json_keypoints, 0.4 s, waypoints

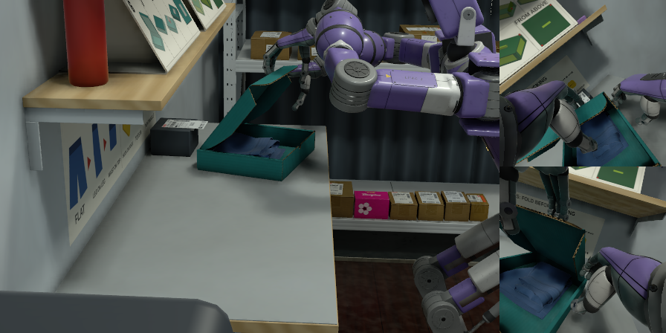R 562 -178 125, 36 32 -88, 93 -7 36, 51, tips 15 13 124, 22 80 126, 4 80 126, -13 80 122. L 555 -80 225, 17 -6 -98, -94 28 -18, 72, tips 15 -3 125, 21 -90 126, 4 -91 125, -12 -91 122. Base. Camera 514 1906 655, 6 -94 -33, -100 -7 1
{"right": {"points": [518.8, -216.9, 230.6, 528.4, -175.8, 112.8, 595.0, -180.6, 138.2], "thumb": [15.1, 13.5, 124.3], "index": [21.5, 80.0, 125.6], "middle": [3.6, 80.0, 125.5], "ring": [-12.6, 80.4, 121.5]}, "left": {"points": [534.3, -73.1, 342.5, 511.8, -66.9, 216.1, 598.8, -92.5, 233.0], "thumb": [14.9, -3.1, 124.6], "index": [21.1, -90.2, 125.5], "middle": [3.9, -90.6, 125.2], "ring": [-12.1, -90.8, 121.8]}, "base": [0.0, 0.0, 0.000]}

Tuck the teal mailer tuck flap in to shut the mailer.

{"right": {"points": [515.9, -213.0, 225.0, 525.2, -171.8, 107.1, 592.0, -176.4, 132.5], "thumb": [14.5, 14.4, 124.3], "index": [20.5, 79.9, 125.6], "middle": [3.6, 79.5, 125.5], "ring": [-12.6, 79.8, 121.5]}, "left": {"points": [528.4, -71.7, 335.7, 504.6, -64.8, 209.7, 591.0, -90.2, 225.2], "thumb": [15.0, -3.0, 124.6], "index": [21.0, -89.3, 125.5], "middle": [3.9, -90.5, 125.2], "ring": [-12.9, -89.8, 121.8]}, "base": [-0.1, 0.0, 0.000]}
